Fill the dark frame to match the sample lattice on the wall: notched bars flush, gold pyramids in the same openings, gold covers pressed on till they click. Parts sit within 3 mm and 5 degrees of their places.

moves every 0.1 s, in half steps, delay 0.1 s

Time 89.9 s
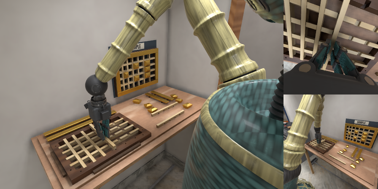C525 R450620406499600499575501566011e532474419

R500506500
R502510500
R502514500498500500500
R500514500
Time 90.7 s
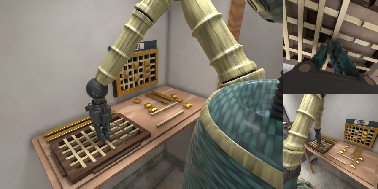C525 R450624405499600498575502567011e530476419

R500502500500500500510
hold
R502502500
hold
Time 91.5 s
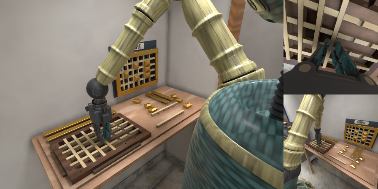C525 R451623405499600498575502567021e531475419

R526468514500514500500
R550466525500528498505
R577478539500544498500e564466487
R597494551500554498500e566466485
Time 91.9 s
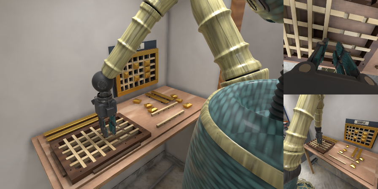C525 R461617411499600499587502550026e542469417

R607498556500560498500e566466479
R607498558500562498500e564468475
R607498556502562498500e560472475
R609500558502560496500e556474473
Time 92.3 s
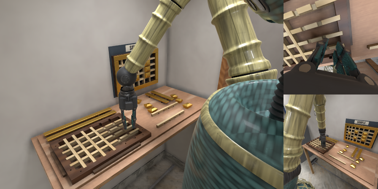C525 R482617422499600498599501511026e553464414

R611500558500560496500e552476473
R609498558500562496500e548480473
R607498558502562496500e542482473
R607500556502560496500e538484475
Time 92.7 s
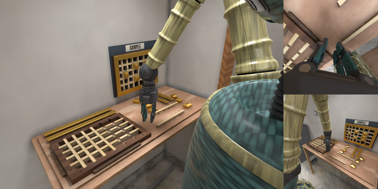C525 R506616434500600498594500466026e566459409

R603500554502558498500e532486480
R593502551502552498500e522490484
R567514539502538496500e500500496
R542528523502524496500e480508510
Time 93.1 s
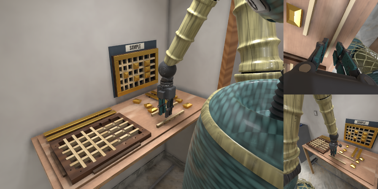C525 R528617446499600499572500431026e575456406

R518530512502512496500e472508514
R506522504e474506512
R502512500e482504506
R500506500e490502502
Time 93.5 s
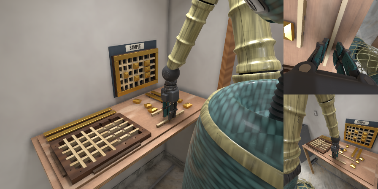C525 R532623448501600500566499425026e571458410

Re494500500
hold
R498500498
hold
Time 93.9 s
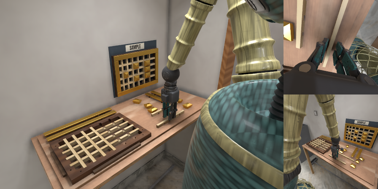C525 R532623448501600500566499425026e570458410

R500502500
R500508500
R500512500500502502500
R500512500
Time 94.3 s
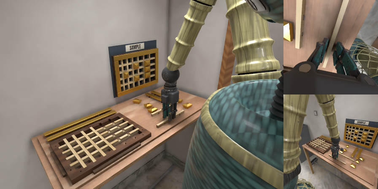C525 R531625448501600500566499425026e569459411

R500510500
hold
R500500498
hold
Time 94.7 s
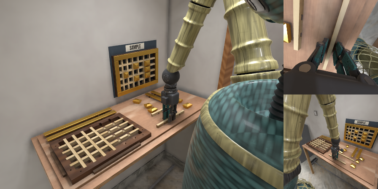C525 R531626448500600500566500425026e568460412

hold
R500500500500500500474
hold
hold
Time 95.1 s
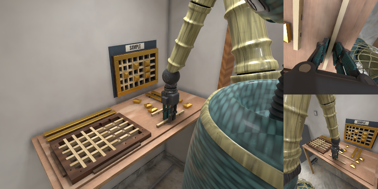C525 R532626448500600500566500425012e569460412

hold
R500498500
R500488500
R500476498
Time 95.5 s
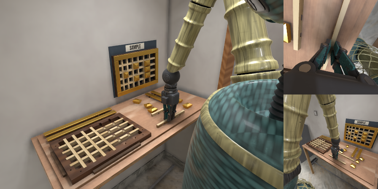C525 R532626448500600500566500425011e569460412

R498462498
R492452496500496500500
R470452484500480500500
R444462471500462500500e516492484
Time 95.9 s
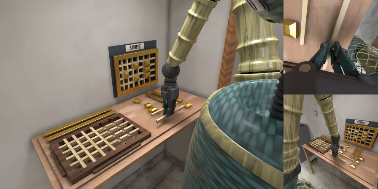C525 R529616446500600500571500429011e575456404

R415480459500448498500e492502506
R397494452500436500500
R391500448498430500500
R393500448498430502500
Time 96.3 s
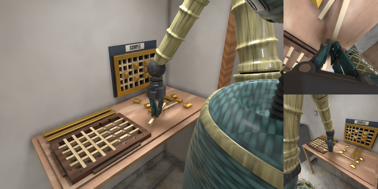C525 R508613436502600501595498468011e569457406

R391500446498432502500e459522539
R389500446498432502500e455526541
R389502446498430502500e449530541
R391502448498430502500e447534541
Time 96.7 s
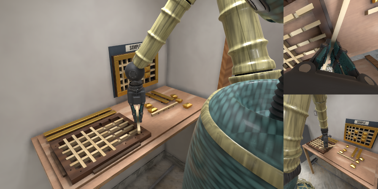C525 R487613426502600501599498514011e561461411

R397500450498434502500e445534539
R407502455498440502500e446534533
R429512465500454502500e450530527
R452522477500470502500e458528519
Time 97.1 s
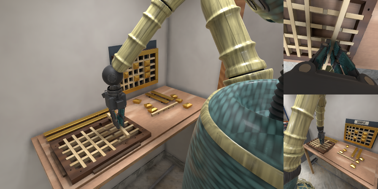C525 R465614416502600501581498558011e548467419

R476522488498484502500e472518510
R492520496e482510506
R498512498e490506504
R500508500
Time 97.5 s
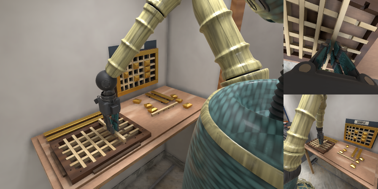C525 R460618414501600500575499566011e541472421

hold
R500500500
hold
hold
R500502500504500498500
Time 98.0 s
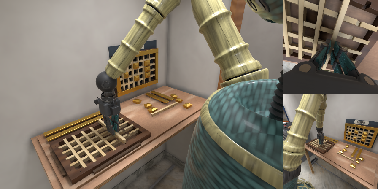C525 R460619414501600500575499566011e540472422

R500504500504498496500
R500506500504498496500
R500510502
R500514500
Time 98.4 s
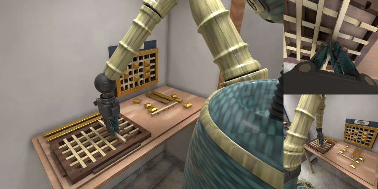C525 R460620414503600503574495567011e538472419

R500516500
R502516500
R502510500
hold
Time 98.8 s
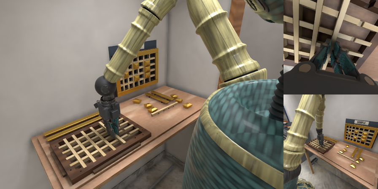C525 R460623414503600503574496567011e535473419

hold
R500502500500500500510
hold
hold
hold
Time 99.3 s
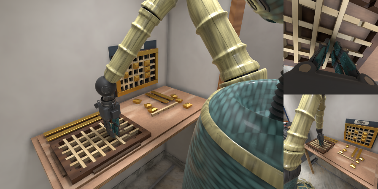C525 R460623414503600502575496567021e536473419

hold
hold
R500492498
R504480502500504500500
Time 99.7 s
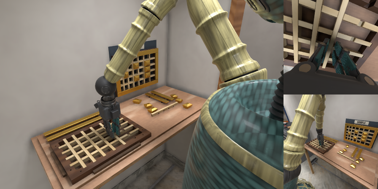C525 R460623414503600502575496567021e536473419

R522468520500516500500
R543466539500528500505e556478501
R565478561500544502500e564478503
R581494577502556502500e562478499
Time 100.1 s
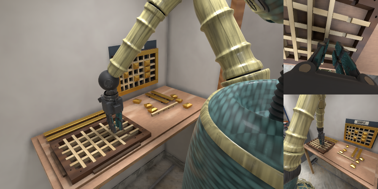C525 R467617420503600502584497554026e547468419

R589498583502560500500
R591500583500562500500
R591500585500562500500e552486497
R589500587502562500500e550488499
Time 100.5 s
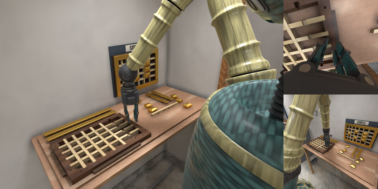C525 R487617438502600501599498510026e561465419

R589498587502562500500e544490497
R589498583500560500500e538490497
R589498583500560500500e534494499
R589500585502562498500e530498502
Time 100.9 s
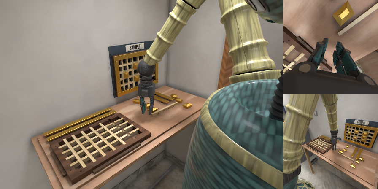C525 R507616457501600499593499464026e571463420

R585500583502560498500e524500502
R577502575502554498500e516502506
R557514555500540498500e500506512
R537526535500526500500e486510518
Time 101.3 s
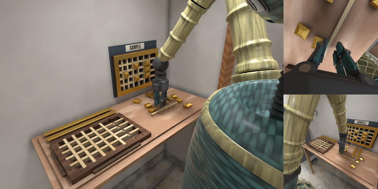C525 R525617473501600499570499429026e577464423

R518530520502514498500e482510516
R506522506e482508512
R500514500e488506506
R500506498e492502502
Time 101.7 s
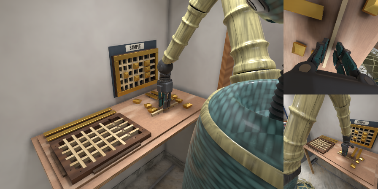C525 R529622477501600499563499423026e574466426

R500504498e496500500
Re498500500
R498500500
R498498500
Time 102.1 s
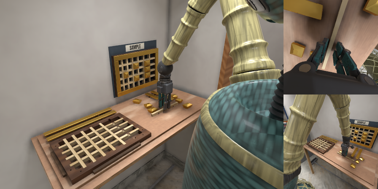C525 R529623477501600500563499423026e573467426

hold
hold
R500506500500500502500
R500512500
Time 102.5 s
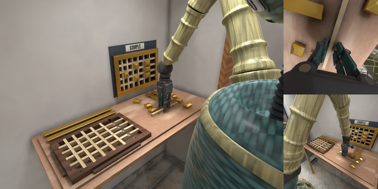C525 R529624477501600500564499423026e573467427

R500514500
R500510498
hold
R502500500
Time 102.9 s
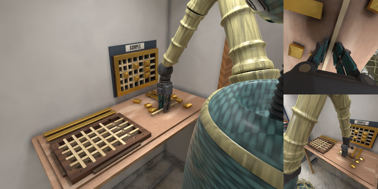C525 R529626477501600499564499423026e573468428

hold
hold
R498498498500500500474
hold
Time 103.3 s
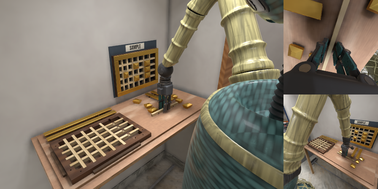C525 R529626477500600499564499423022e573468428

R500500500
hold
R500498500
R500488500
R500476498
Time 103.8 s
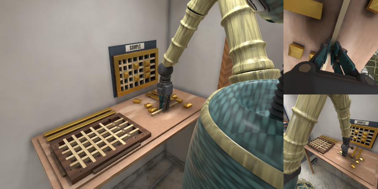C525 R529626477500600499564499423011e573467427

R500462498
R496452494500496500500
R476452478500480500500
R451460457500464500500e512486476
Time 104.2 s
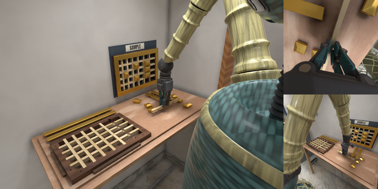C525 R528617476500600500566500425011e577463421

R429478437500448500500e498494488
R415494425500434500500e486502500
R409500419500428500500e480506508
R409500417500428500500e478510514
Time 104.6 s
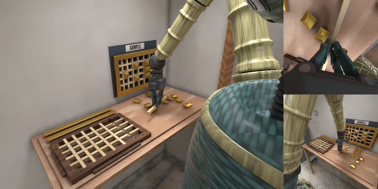C525 R511613462501600500592499460011e574463419

R411500419498430502500
R409500419498430502500
R407500419498428502500
R409500419498430500500e458522527
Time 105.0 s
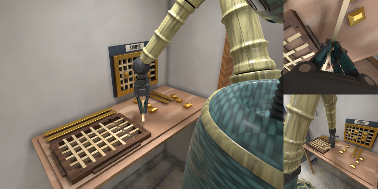C525 R491613445502600501599498513011e565465422

R413500423498434500500e458524529
R421502431498440502500e456524523
R441512447498454502500e460522519
R461520465498468502500
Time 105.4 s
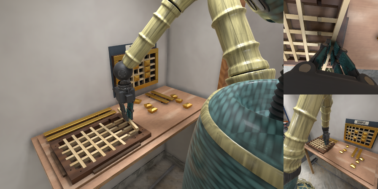C525 R475613430502600501584498554011e557469425

R478522482498484502500
R490520494498494500500
R498512498500498500500
R500508498
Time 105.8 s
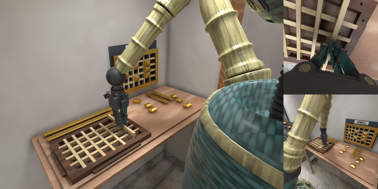C525 R469618425502600500575499566011e550472428

hold
R500500500
hold
hold
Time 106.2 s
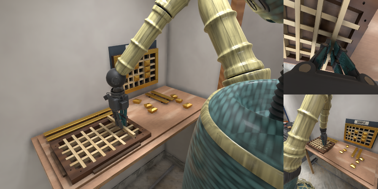C525 R469619425501600501575498566011e550472427

R502502500502500498500
R502504498504500496500
R500508498
R500510498
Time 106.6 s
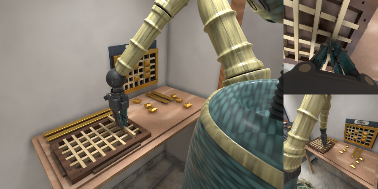C525 R469620425503600502575496566011e547472425

R500512500
R500514500
R500514500
R502510500
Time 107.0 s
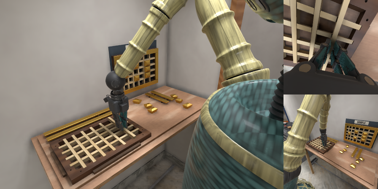C525 R469623425503600502575496566011e545473426

R502504500
hold
hold
R500500500500500500510
hold
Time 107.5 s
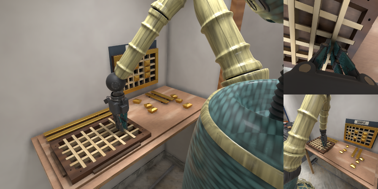C525 R469623425503600502575496566011e545473426

hold
hold
R498502498
hold
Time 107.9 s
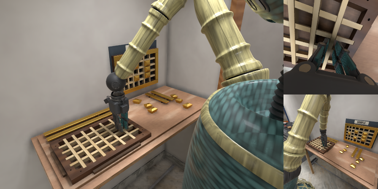C525 R469623425503600502575496566021e545473426

hold
R500492500
R504480504
R518468522e544492513
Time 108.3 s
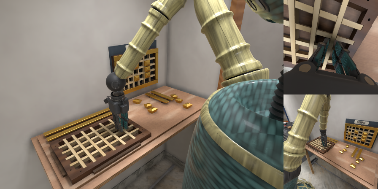C525 R469622425503600502575496567021e547472426

R537466543500500500540e566494525
R555480567500500500540e579500535
R567494583500500500540
R571498589498498500526
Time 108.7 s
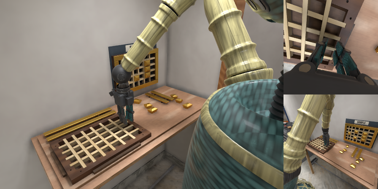C525 R477617434503600502575497566038e559472431

R575498593e591518543
R577500593500500500500e591520537
R577500593e588520533
R571498587502500500500e580520527
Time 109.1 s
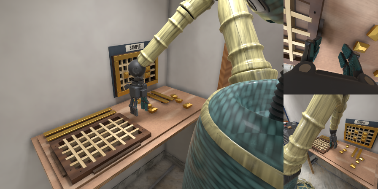C525 R494616455502600500574498567063e579476440

R563500579
R551508563500498500500
R535514543
R520518526
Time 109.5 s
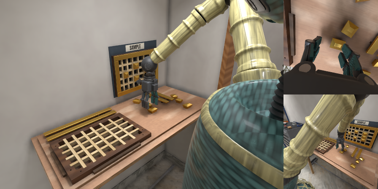C525 R508617472501600500574500567063e595481446

R508516510
R502510502
R500506500
hold
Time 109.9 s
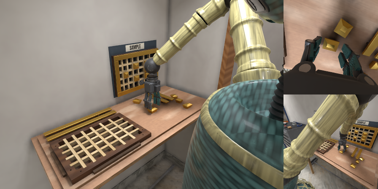C525 R511621475501600500574499568063e596483447

hold
R498500498
hold
R498500498
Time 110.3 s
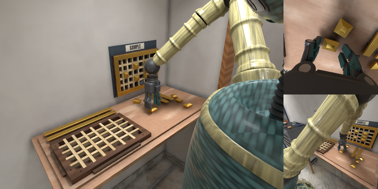C525 R511621475501600500574499568063e595483447

R498508498e498504504
R500516498e494506508
R500520498e490506508
R500518498e490504506
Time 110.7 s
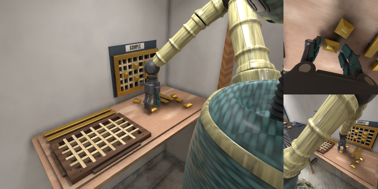C525 R511623475501600500574499568063e594484449

R502514500502502500500e492504504
R500508500e496502502
R500504500500500500500e498502502
hold
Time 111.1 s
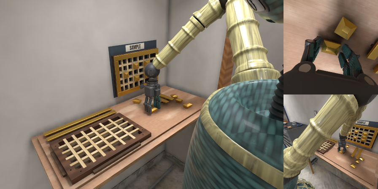C525 R511626475501600501574498567063e593485449

hold
hold
R500498498500500500460
R500498498500500500460
R500500498500500500460
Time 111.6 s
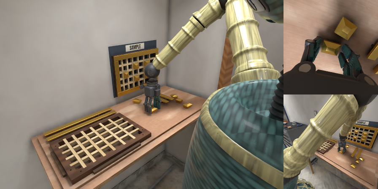C525 R511626475501600501574499567060e593485449

R498500500500500500490
R498494500500500500490
R500482498500500500490
R500466498
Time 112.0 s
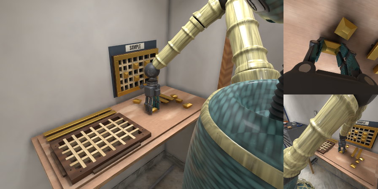C525 R511625475501600501574499567049e593484449

R498452496
R482450484e512484482
R455458463e482482482
R429472445e446478481
